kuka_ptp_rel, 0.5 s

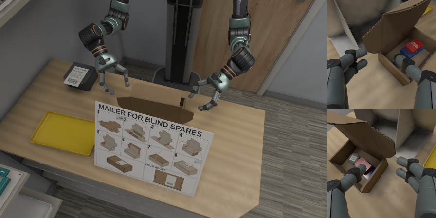R joints 20 12 99 48 -79 66, 623 -163 168, 53 58 -61, 61 -77 -20, 54, tips 0 -36 145, 12 35 147, -12 35 146. L joints 17 13 102 50 -73 52, 621 167 170, 59 -58 -56, -71 -71 -1, 52, tips 0 35 145, 12 -34 147, -12 -34 147. Torso joints 741. Base. Camera 1144 133 905, -52 -10 -84, -22 98 1

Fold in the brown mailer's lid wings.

R: PTP_REL {A1 -0.04, A2 0.02, A3 0.08, A4 0.01, A5 -0.01, A6 0.03}
R: GRIP(54.7)
L: PTP_REL {A1 3.52, A2 -0.24, A3 -3.37, A4 -0.55, A5 -5.13, A6 11.43}
L: GRIP(55.3)
L: SET_thumb({thumb_x 0.0, thumb_y 1.1, thumb_z 0.0})
L: SET_index({index_x 0.0, index_y -0.9, index_z 0.0})
